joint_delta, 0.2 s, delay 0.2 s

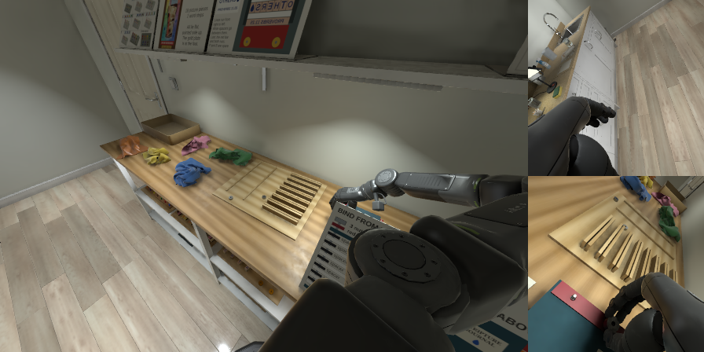R joints 76 120 -111 98 136 -34 -70, 179 -598 66, 0 0 -100, 97 25 0, 12, tips 14 34 123, 24 60 125, 6 62 125, -10 40 60, -21 40 54. L joints 100 94 -61 141 83 -105 70, 275 381 344, 0 0 -100, -87 -50 0, 96, tips 15 12 123, 21 -106 124, 4 -106 125, -13 -107 122, -28 -104 102. Torso joints 378. Base. Head -43 39. Camera 51 -60 622, 57 -53 -62, -68 -73 0

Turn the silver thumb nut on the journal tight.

R545488487463503419421504t500497500i500503500m500503500r500500501l500500501 B500500500 E501500
